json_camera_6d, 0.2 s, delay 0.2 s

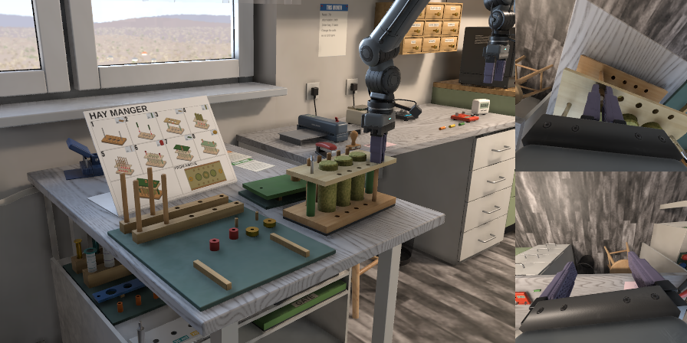R 874 -344 1778, 0 95 30, -70 22 -68, 94. L 320 -38 1283, 0 95 30, -59 25 -77, 11. Base. Camera 1253, 0 -95 -30
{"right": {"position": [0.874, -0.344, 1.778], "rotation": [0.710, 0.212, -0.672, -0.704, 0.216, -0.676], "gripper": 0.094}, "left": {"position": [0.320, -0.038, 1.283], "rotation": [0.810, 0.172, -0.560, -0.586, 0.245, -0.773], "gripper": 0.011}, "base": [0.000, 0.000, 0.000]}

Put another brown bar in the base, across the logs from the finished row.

{"right": {"position": [0.874, -0.344, 1.778], "rotation": [0.710, 0.212, -0.671, -0.704, 0.216, -0.676], "gripper": 0.094}, "left": {"position": [0.320, -0.037, 1.283], "rotation": [0.811, 0.173, -0.559, -0.585, 0.245, -0.773], "gripper": 0.026}, "base": [0.000, 0.000, 0.000]}
